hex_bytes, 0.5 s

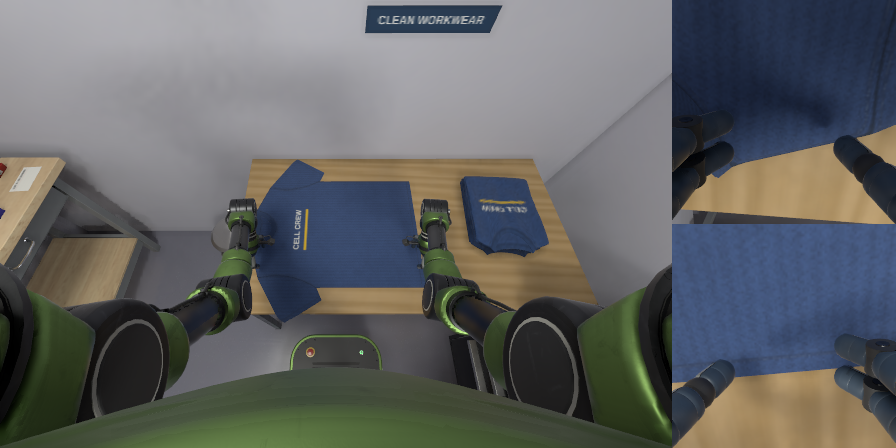R 315 955 366, 0 100 1, 0 -1 100, 65, tips 0 -41 145, 12 41 146, -12 41 146. L -296 954 368, 0 100 1, 0 1 -100, 65, tips 0 42 146, 12 -40 146, -12 -40 146. Base. Head 0 62. Camera 1003, 0 88 47, 100 0 0

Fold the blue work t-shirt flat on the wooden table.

8077D18958008008007BE8008008008008008008008008007FF81489D7E68017FF7C7800800800800800800800800800800800800800800
